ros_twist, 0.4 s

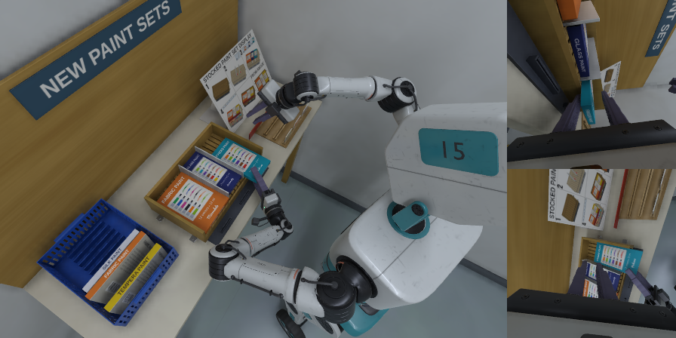R 614 39 328, 53 22 -82, -76 -31 -57, 22. L 544 74 70, 97 -24 -2, 2 2 100, 50. Base. Camera 126 470 1057, 38 -35 -85, -61 -79 5

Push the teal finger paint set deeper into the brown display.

right_twist: {linear: {x: 0.000, y: 0.000, z: 0.000}, angular: {x: 0.00, y: 0.00, z: 0.00}}
right_gripper: {position: 0.022}
left_twist: {linear: {x: -0.078, y: -0.038, z: 0.002}, angular: {x: 0.00, y: 0.00, z: 0.00}}
left_gripper: {position: 0.050}
cmd_vel: {linear: {x: 0.000, y: 0.000}, angular: {z: 0.000}}
